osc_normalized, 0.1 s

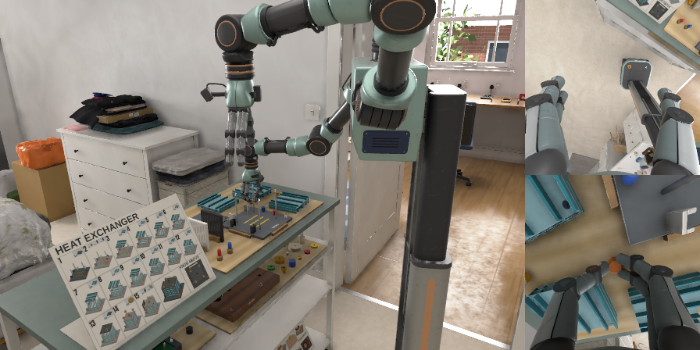R 534 -456 43, 0 0 -100, 64 77 0, 8, tips 0 -12 145, 12 13 146, -12 14 146. L 365 369 515, 0 0 -100, 0 -100 0, 126, tips 0 75 145, 12 -74 147, -12 -74 147. Base. Camera 162 1206 759, 18 -93 -33, -98 -18 -3

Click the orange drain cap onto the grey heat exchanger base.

[-0.105, -0.082, 0.068, 0.000, 0.000, 0.000, 1.00, 0.000, 0.000, 0.000, 0.000, 0.000, 0.000, 0.000, 0.000, 0.000, 0.000, 0.000, 0.000, 0.000, 0.000, 0.000, -1.00, 0.000, 0.000, 0.000, 0.000, 0.000, 0.000, 0.000, 0.000, 0.000, 0.000, 0.000, 0.000]
